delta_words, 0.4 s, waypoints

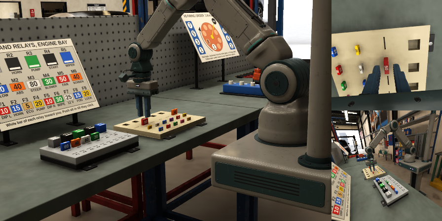R -92 334 1456, 1 100 0, -79 1 61, 24. Base. Camera 1247, -1 22 98, 100 4 0

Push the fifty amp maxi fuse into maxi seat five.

R right 1 down 24 near 1 B500500500
